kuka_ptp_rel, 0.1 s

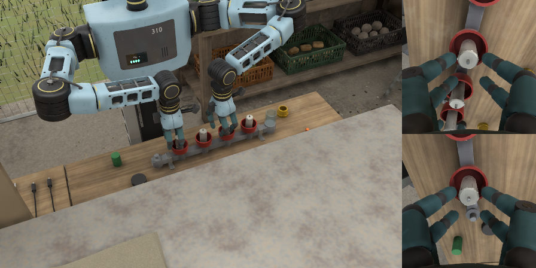R joints 94 21 -99 115 -90 81 -80, 344 -4 899, 0 0 -100, 99 -11 0, 30, tips 19 -23 131, 19 23 131, -19 24 131, -19 -23 131. L joints 107 53 -113 131 -89 76 89, 352 163 899, -1 0 -100, 97 22 0, 31, tips 18 24 131, 19 -24 131, -19 -23 131, -19 23 131. Torso joints 663. Base. Camera 1195 -212 1783, -67 24 -70, 36 93 -3

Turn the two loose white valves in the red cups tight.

R: PTP_REL {A1 -0.06, A2 -0.41, A3 0.00, A4 -0.94, A5 0.08, A6 0.00, A7 -13.28}
R: GRIP(30.2)
L: PTP_REL {A1 0.20, A2 0.43, A3 -0.19, A4 -0.53, A5 0.14, A6 0.03, A7 11.78}
L: GRIP(31.3)
